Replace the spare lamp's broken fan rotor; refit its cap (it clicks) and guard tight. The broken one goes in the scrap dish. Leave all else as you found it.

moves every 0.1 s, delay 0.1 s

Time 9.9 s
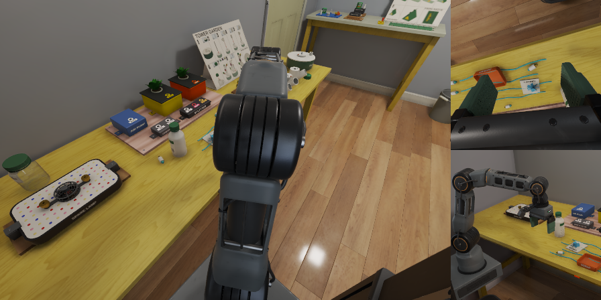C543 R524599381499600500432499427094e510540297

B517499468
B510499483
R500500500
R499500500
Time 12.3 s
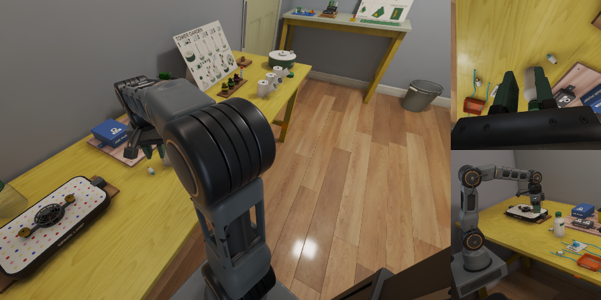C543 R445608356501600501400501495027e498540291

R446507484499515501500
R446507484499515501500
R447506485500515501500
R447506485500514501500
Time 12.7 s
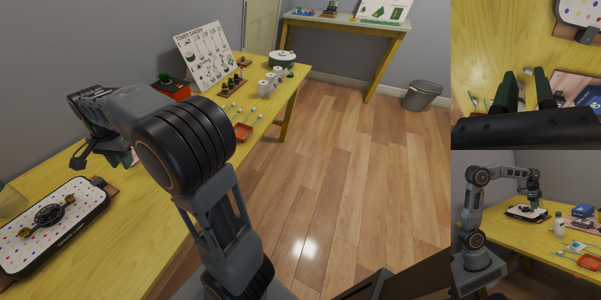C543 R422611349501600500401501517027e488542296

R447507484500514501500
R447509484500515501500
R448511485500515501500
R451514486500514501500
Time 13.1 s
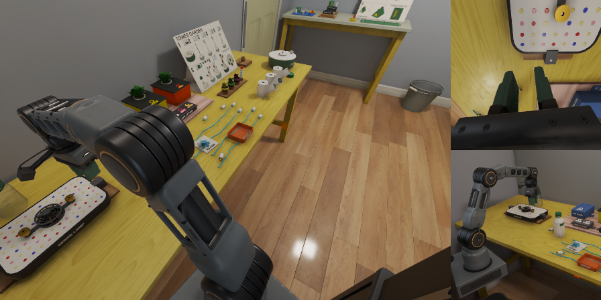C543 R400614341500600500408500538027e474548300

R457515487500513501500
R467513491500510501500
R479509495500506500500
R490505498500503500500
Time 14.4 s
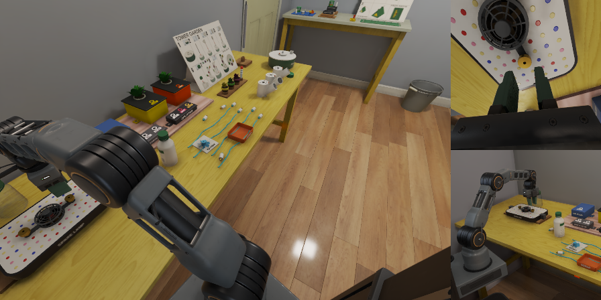C543 R382623336500600500438500578027e458559302

R499513499500545500500
R500513499500545500500
R500512499500542501500
R500510500500535501500
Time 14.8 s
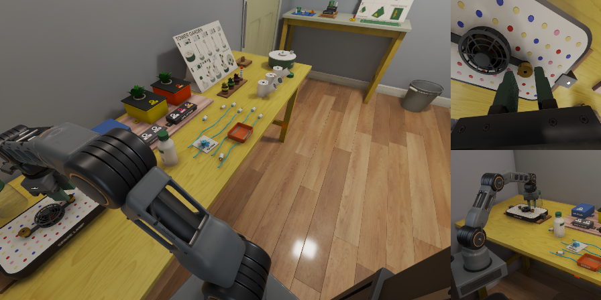C543 R382629335500600500500500600027e457560302

R500506500500521500500
R500502500500507500500
R500500500500501500500
hold
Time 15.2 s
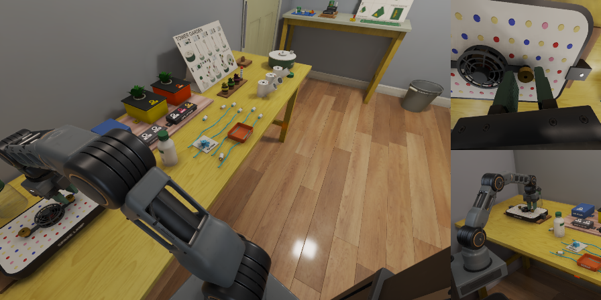C543 R382631335500600500526500597027e457560302

R500500500
R500502500
R500504500
R500505500
R500504500
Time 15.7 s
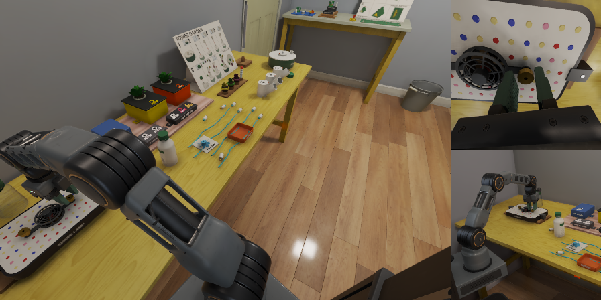C543 R382632335500600500525500597027e457560302

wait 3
R500500500500500500486
hold
R500500499499499500500
R500500499499495500500
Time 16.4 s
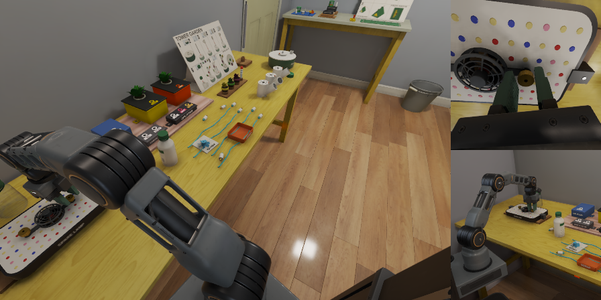C543 R382633335500600500525500597027e456561303

R500500499500474500500
R500500499500452500500
R500500500500442500500
R501500500500440499500
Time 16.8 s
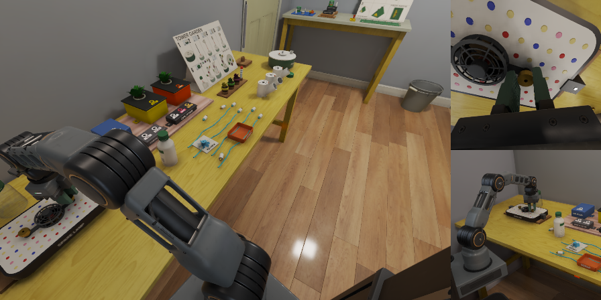C543 R382633335500600500488500599022e456561303

R501500500500440499500
R500500500500440500500
R500500500500441500500
R500500500500440500500
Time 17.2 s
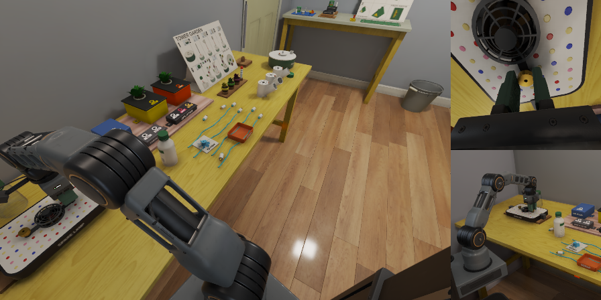C543 R382633335500600500415500553022e456561303

R500500500500440499500
R500500500501440499500
R500500500501440499500
R500500500500440499500
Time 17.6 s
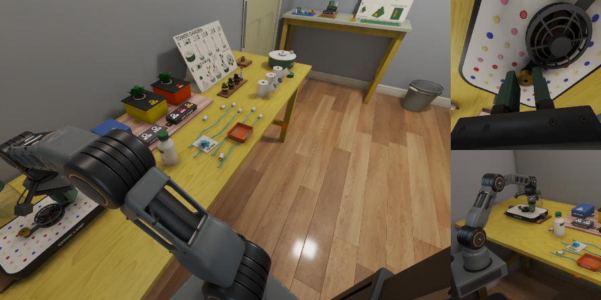C543 R382633335500600500406500467022e457560303

R500500500500440499500
R500500500501440499500
R500500500501441500500
R500500500501440500500
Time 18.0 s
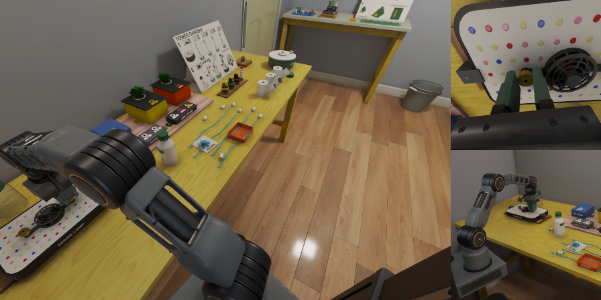C543 R382633335500600499467499405022e457560303

R500500500501440499500
R500500499501440499500
R500499499501440500500
R500499499500440500500
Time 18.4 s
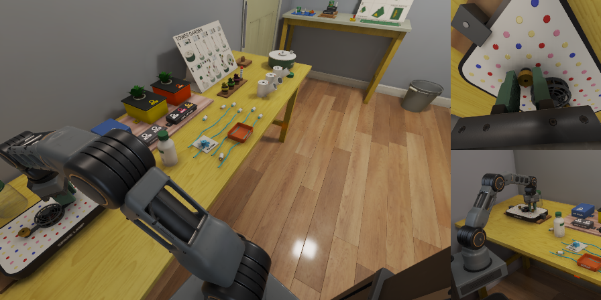C543 R382633335500600500553499415022e456561303

R500499499500441500500
R500499499500440500500
R500499499501440500500
R500499499500440500500
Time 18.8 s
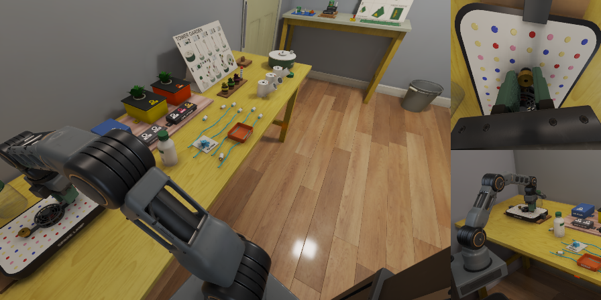C543 R382633335500600500599500489022e456561303

R500499499500440500500
R500499499500444500500
R500499499500465500500
R500499499500487499500
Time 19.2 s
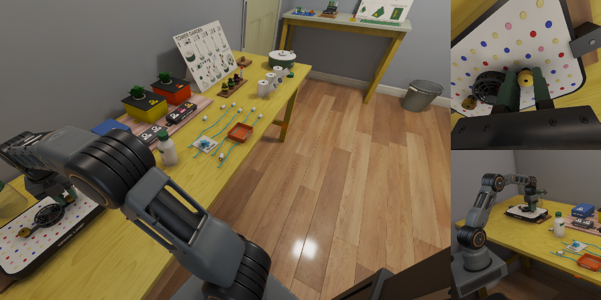C543 R382633335500600500572500569022e457560302

hold
hold
R500499499500501500510
R500499499500502500505
hold
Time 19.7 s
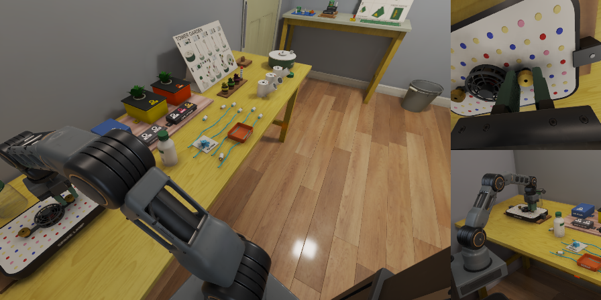C543 R382633335500600500564500577022e456561303

R500499499500505500500
R500499500500525500500
R501500501500547500500
R501500500500557500500
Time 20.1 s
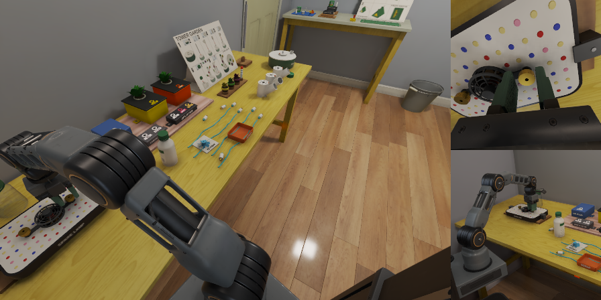C543 R382633335500600500575500566027e456560303

R500500500500558500500
R500500500500558500500
R500500500500559500500
R500500500500559501500
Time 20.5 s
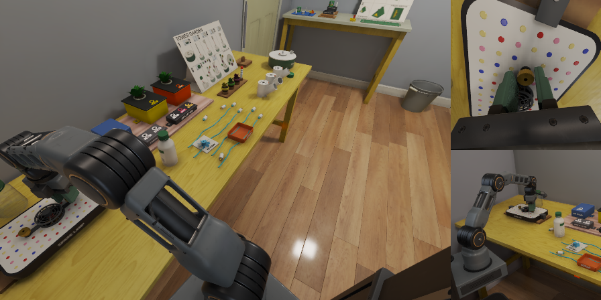C543 R382633335500600500599500485027e457560303

R500500500500559501500
R500500500500558500500
R500500500500558500500
R500500500500558500500
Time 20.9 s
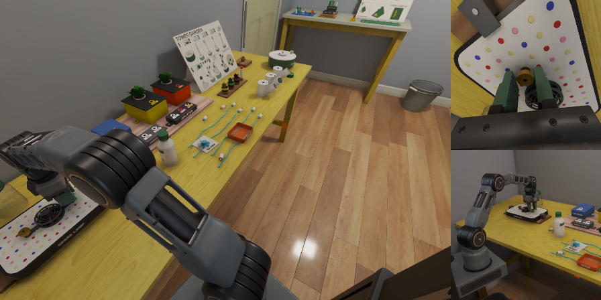C543 R382633335500600500551500414027e457560302

R500500500500559500500
R500500500500558501500
R500500500500558501500
R500499500499558501500
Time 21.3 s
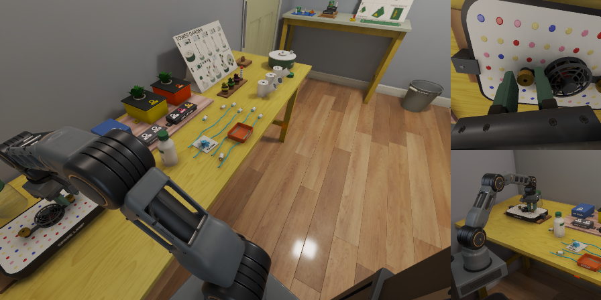C543 R382633335500600500467500406027e457560302

R500500501499559500500
R500500501500559500500
R500500500500558500500
R500500499500559501500
